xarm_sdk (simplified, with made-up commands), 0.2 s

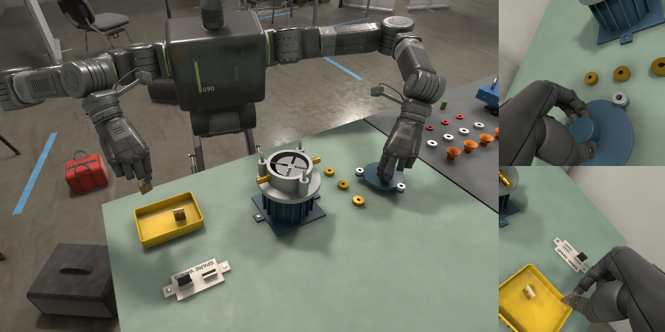R 497 -206 966, 0 0 -100, 88 48 0, 0, tips 16 40 125, 17 55 126, 6 45 63, -10 43 56, -22 42 51. L 471 385 845, 0 0 -100, -73 68 0, 28, tips 15 -25 124, 24 -68 125, 6 -68 125, -10 -43 56, -22 -42 51. Base. Camera 1037 -51 1417, -76 10 -65, 17 98 -5
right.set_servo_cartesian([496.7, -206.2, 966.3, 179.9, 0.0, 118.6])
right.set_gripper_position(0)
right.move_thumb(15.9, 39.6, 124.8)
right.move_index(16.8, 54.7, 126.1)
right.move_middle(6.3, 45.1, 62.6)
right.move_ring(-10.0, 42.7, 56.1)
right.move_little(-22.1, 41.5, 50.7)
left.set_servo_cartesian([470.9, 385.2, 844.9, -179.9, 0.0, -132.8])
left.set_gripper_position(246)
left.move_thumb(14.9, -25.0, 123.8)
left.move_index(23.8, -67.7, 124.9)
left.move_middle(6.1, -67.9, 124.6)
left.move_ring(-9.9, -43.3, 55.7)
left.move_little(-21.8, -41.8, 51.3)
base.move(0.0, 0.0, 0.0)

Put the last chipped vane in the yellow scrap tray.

right.set_servo_cartesian([496.6, -206.3, 914.4, 179.8, 0.0, 118.6])
right.move_thumb(17.5, 49.5, 121.7)
right.move_index(18.1, 44.8, 122.7)
right.move_middle(6.3, 45.2, 62.5)
right.move_ring(-10.2, 42.1, 55.9)
right.move_little(-21.8, 41.5, 50.7)
left.set_servo_cartesian([470.9, 385.4, 845.9, -179.9, 0.1, -132.8])
left.set_gripper_position(114)
left.move_thumb(17.3, -48.2, 116.8)
left.move_index(21.7, -53.8, 120.4)
left.move_middle(5.9, -58.3, 121.4)
left.move_ring(-10.0, -43.6, 55.5)
left.move_little(-21.5, -41.7, 51.3)
base.move(0.1, 0.0, 0.0)
